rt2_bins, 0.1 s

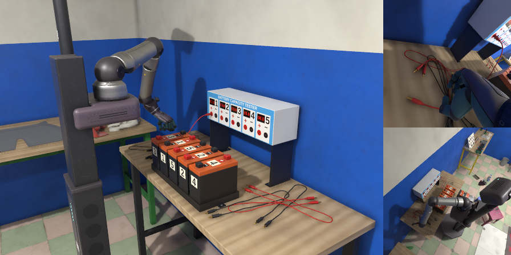R 464 330 906, 5 4 -100, 66 -75 0, 11, tips 18 28 106, 17 65 107, 7 43 74, -10 40 66, -21 40 59. Base. Camera -305 -1214 1502, 49 81 -32, 85 -52 -2

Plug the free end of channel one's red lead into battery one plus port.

0 127 132 124 128 128 131 226 128 128 128 128 128 128 128 128 128 128 128 128 128 128 128 128 128 128
